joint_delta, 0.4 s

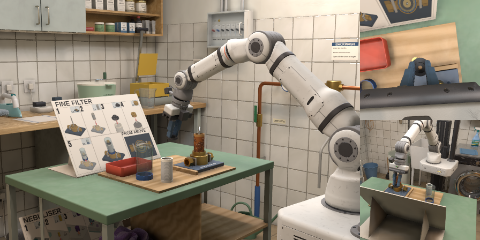R joints -4 44 70 0 46 0, 793 56 132, 34 2 -94, 8 -100 1, 20. Torso joints 445. Camera -574 1091 441, 78 -61 -15, -62 -79 0

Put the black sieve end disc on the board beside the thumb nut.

R480643353503500502480
